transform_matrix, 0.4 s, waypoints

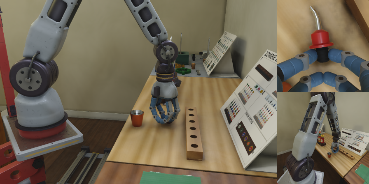R 682 -226 29, 1 0 -100, 20 -98 1, 13, tips 18 -14 146, 18 15 146, -18 6 143, -18 -6 143. Base. Camera 148 -830 400, 54 78 -31, 82 -57 -1
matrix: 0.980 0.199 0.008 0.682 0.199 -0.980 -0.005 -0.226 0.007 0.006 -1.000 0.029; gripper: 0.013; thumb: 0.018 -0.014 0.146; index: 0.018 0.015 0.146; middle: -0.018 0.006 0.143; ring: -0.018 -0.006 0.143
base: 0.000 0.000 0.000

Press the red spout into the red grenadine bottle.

matrix: 0.980 0.199 0.007 0.674 0.199 -0.980 -0.004 -0.223 0.006 0.006 -1.000 0.029; gripper: 0.015; thumb: 0.018 -0.015 0.146; index: 0.018 0.016 0.146; middle: -0.018 0.007 0.143; ring: -0.018 -0.007 0.143
